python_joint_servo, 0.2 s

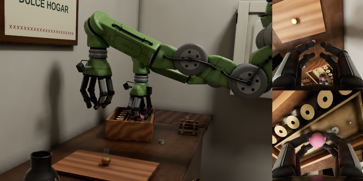R joints -13 16 66 26 128 137 -111, 589 -77 68, 0 0 -100, -30 -95 0, 26, tips 19 -22 146, 18 20 146, -18 20 146, -18 -22 146. L joints 5 36 60 17 119 149 -83, 639 247 169, 0 0 -100, 96 -29 0, 13, tips 18 14 146, 18 -15 146, -18 -15 146, -18 14 147. Torso joints 834. Base. Camera 213 1164 359, 30 -94 -14, -95 -31 5
right.servo_j([-0.234, 0.274, 1.151, 0.449, 2.242, 2.387, -1.933])
right.gripper.move(0.026)
right.move_thumb(0.019, -0.022, 0.146)
right.move_index(0.018, 0.020, 0.146)
right.move_middle(-0.018, 0.020, 0.146)
right.move_ring(-0.018, -0.022, 0.146)
left.servo_j([0.089, 0.634, 1.052, 0.293, 2.077, 2.605, -1.454])
left.gripper.move(0.013)
left.move_thumb(0.018, 0.014, 0.146)
left.move_index(0.018, -0.015, 0.146)
left.move_middle(-0.018, -0.015, 0.146)
left.move_ring(-0.018, 0.014, 0.147)
torso.move(0.834)
base.move(0.000, 0.000, 0.000)

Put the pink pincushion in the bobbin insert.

right.servo_j([-0.233, 0.273, 1.150, 0.450, 2.243, 2.386, -1.932])
right.gripper.move(0.011)
right.move_thumb(0.019, -0.019, 0.145)
right.move_index(0.019, 0.017, 0.146)
right.move_middle(-0.018, 0.018, 0.145)
right.move_ring(-0.018, -0.018, 0.145)
left.servo_j([0.089, 0.635, 1.051, 0.293, 2.078, 2.604, -1.454])
left.gripper.move(0.012)
